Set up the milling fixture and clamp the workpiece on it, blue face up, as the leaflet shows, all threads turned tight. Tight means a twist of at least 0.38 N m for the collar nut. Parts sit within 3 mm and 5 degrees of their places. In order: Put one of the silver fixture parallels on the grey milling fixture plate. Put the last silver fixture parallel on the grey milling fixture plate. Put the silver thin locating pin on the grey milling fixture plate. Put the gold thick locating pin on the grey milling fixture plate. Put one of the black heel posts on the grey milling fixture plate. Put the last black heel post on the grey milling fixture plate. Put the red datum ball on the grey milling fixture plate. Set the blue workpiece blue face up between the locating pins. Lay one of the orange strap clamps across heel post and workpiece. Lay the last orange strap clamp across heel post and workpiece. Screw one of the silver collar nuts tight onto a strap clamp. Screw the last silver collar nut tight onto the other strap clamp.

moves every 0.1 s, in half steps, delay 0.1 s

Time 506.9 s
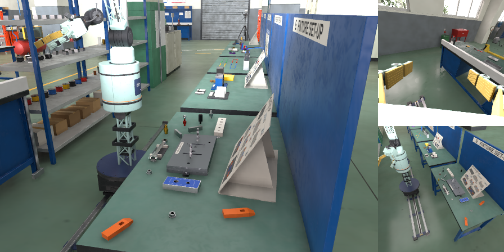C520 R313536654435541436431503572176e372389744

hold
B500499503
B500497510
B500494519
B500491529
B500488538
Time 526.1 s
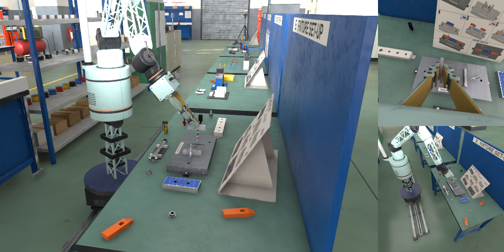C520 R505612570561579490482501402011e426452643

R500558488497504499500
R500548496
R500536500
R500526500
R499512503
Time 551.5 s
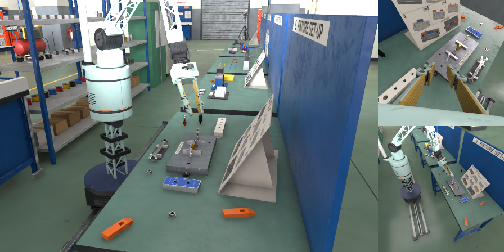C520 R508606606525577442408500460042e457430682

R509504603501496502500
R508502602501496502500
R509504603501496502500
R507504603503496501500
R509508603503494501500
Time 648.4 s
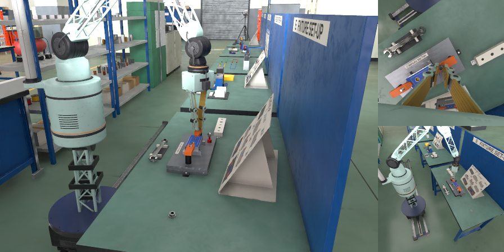C520 R510614576500600500581500558016e453431608

R502500499500580500500
R502500499500580500500
R502500499500578500500
R502500499500578500500
R502500499500580500500
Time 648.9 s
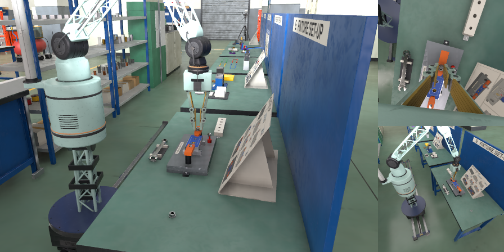C520 R510614576500600500599500484016e453431608

R502500499500580500500
R502500499500580500500
R502500499500580500500
R502500499500580500500
R502500499500580500500
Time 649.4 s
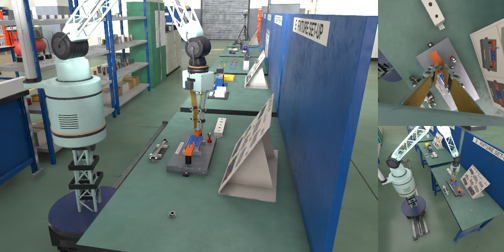C520 R510614576500600500552500415016e453431608

R502500499500580500500
R502500499500580500500
R502500499500580500500
R500500500500566500500
R500500500500534500500
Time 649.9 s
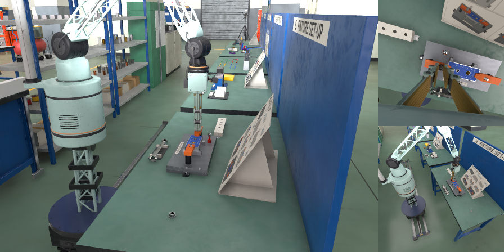C520 R510614576500600500485500401016e453431608

hold
hold
R500500500500500500510
R500500500500500500509
hold
hold
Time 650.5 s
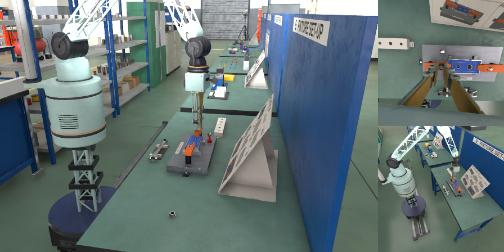C520 R510614576500600500470500405022e453431608

R500500500500498500500
R500500500500472500500
R500500500500438500500
R500500500500422500500
R500500500500420500500
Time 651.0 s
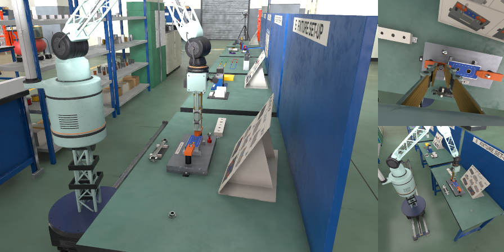C520 R510614576500600500501500400025e453431608

R500500500500422500500
R500500500500420500500
R500500500500420500500
R500500500500420500500
R500500500500420500500
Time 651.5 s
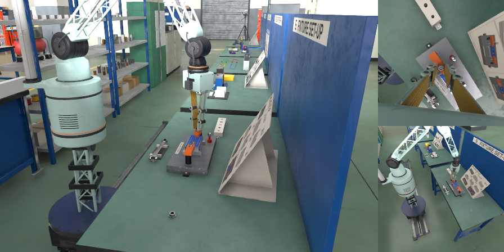C520 R510614576500600500571500429025e453431608

R500500500500420500500
R500500500500420500500
R500500500500422500500
R502500499500422500500
R502500499500420500500
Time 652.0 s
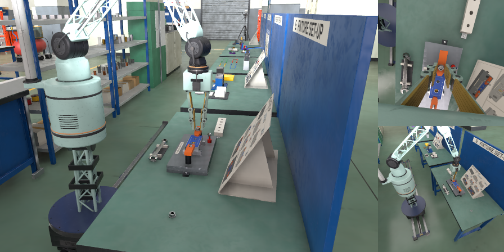C520 R510614576500600500600500499025e453431608

R500500500500420500500
R498500501500420500500
R500500500500420500500
R500500500500420500500
R500500500500422500500
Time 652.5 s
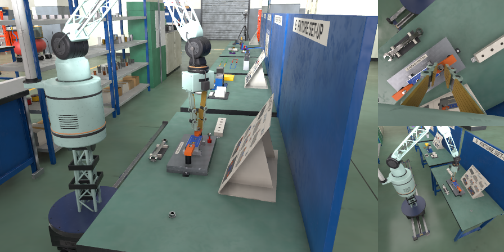C520 R510614576500600500571500570025e453431608

R500500500500422500500
R500500500500420500500
R500500500500420500500
R500500500500420500500
R500500500500420500500
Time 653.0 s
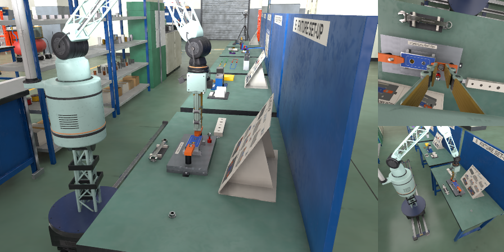C520 R510614576500600500502500600025e453432608

R500500500500420500500
R500500500500420500500
R500500500500422500500
R500500500500422500500
R500500500500420500500
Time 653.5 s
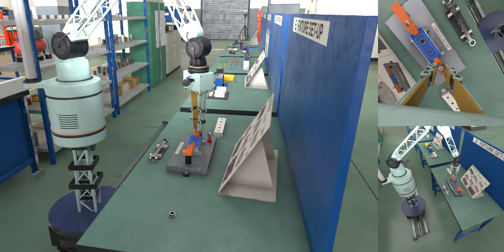C520 R510614576500600500431500573025e453432608

R500500500500420500500
R500500500500420500500
R500500500499420498500
R500500500499422498500
R500500500500432500500
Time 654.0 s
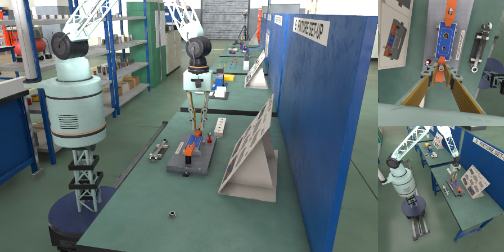C520 R510614576500600500400500503025e453431608

R500500500500462500500
R500500500500490500500
R500500500
hold
hold
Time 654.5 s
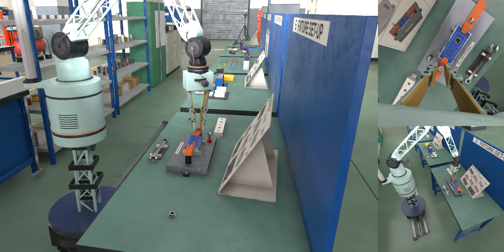C520 R510614576500600500402500478025e453432608

R500500500500500500484
R500500500
hold
hold
hold
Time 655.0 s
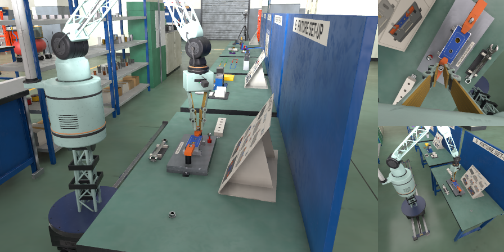C520 R510614576500600500402500478016e453432608

hold
hold
R500500500500524500500
R500500500500558500500
R500500500500576500500
